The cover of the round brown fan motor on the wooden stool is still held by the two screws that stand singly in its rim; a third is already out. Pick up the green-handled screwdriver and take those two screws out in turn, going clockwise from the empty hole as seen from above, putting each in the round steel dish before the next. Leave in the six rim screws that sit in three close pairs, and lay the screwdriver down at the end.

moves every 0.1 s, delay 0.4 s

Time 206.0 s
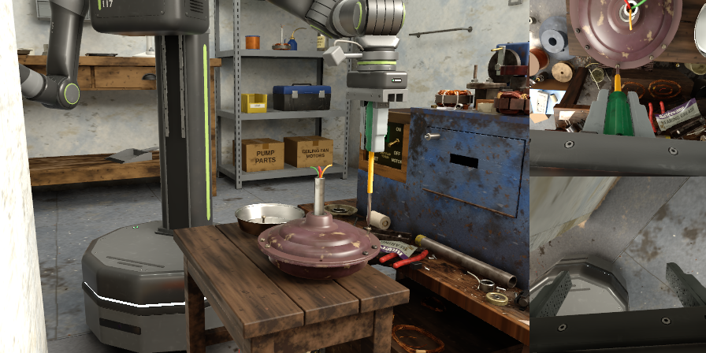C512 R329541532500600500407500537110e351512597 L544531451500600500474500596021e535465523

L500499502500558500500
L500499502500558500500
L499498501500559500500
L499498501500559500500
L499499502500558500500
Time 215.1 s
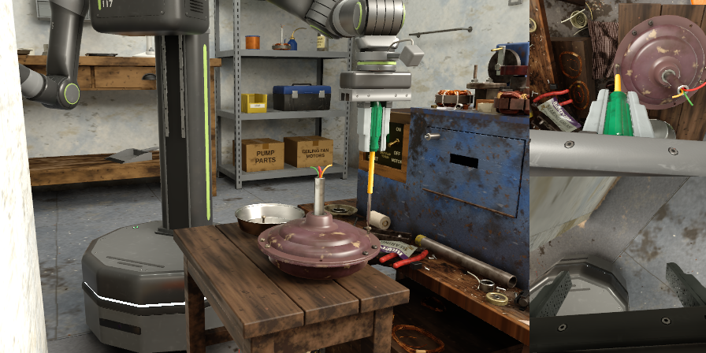C512 R329541532500600500407500537110e351512597 L544531451500600500405500469021e535465523

L499501501500443500500
L499501502500441500500
L500501502499441500500
L500501502499441500500
L499502501500441500500
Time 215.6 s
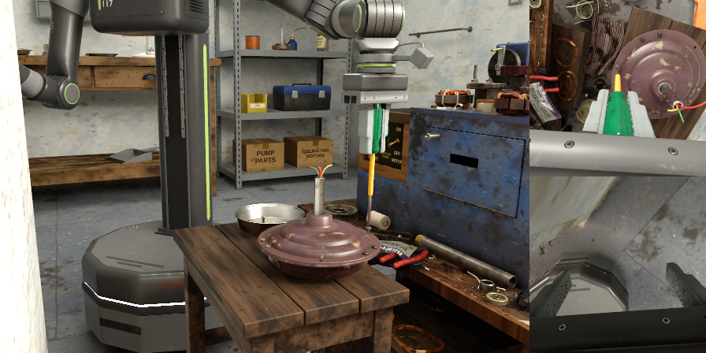C512 R329541532500600500407500537110e351512597 L544532451500600500423500437021e534466523

L499502501500441500500
L499502502499440500500
L500502502499440500500
L500502501499441500500
L499502501499441500500
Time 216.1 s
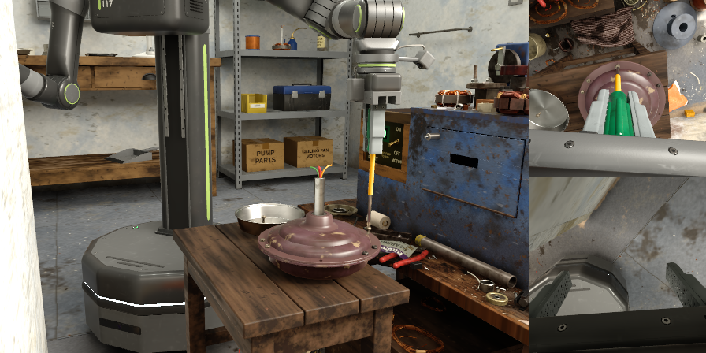C512 R329541532500600500407500537110e351512597 L544532451500600500523500403021e534466523

L499502501499441500500
L500502501499441500500
L500502501499441500500
L499502502499441500500
L499502502499440500500
